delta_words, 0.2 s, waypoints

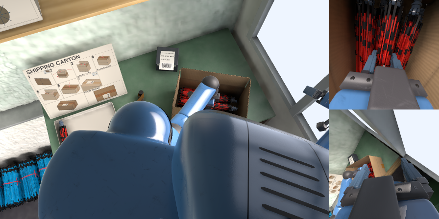R 565 968 436, -5 77 63, 88 33 -34, 94. L 221 1335 554, 12 99 -2, -18 0 -98, 42. Base. Camera 1416, 0 93 37, 100 0 0

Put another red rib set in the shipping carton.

R down 1 away 1 tipaway 0 L down 4 tipaway 0 open 14 B500500500
